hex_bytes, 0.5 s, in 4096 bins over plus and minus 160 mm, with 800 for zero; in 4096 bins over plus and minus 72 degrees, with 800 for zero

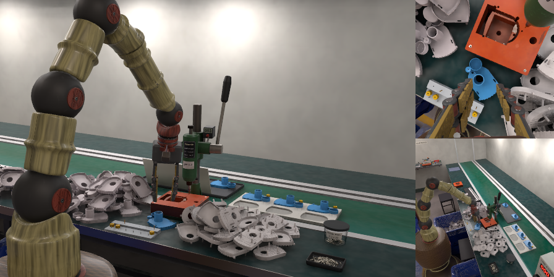R -126 487 1485, -6 99 16, 100 4 8, 44. Base. Camera 596, 1 20 98, 100 -3 0

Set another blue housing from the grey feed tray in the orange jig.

803849866939867426AA8800800800
